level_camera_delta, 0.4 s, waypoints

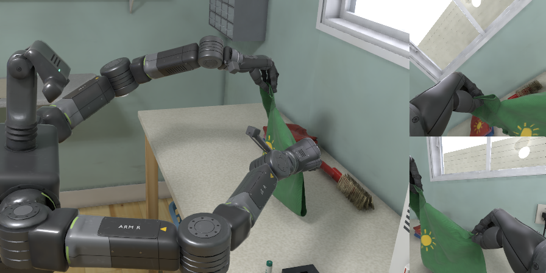R 272 573 1191, 15 61 78, 83 -51 24, 0, tips 15 40 125, 21 54 126, 4 50 127, -13 47 122, -28 49 109. L 212 454 1398, 48 86 19, -83 51 -24, 0, tips 14 -40 125, 22 -51 126, 4 -50 126, -12 -47 122, -28 -48 110. Base. Camera 1638, 1 40 92, 100 -3 0

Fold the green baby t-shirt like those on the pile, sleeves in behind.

R480523494498499507500t503521492i499488496m501492496r500500500l500500500 L480523495498500508501t502480492i498512495m500506497r500500500l500500500 B501500500
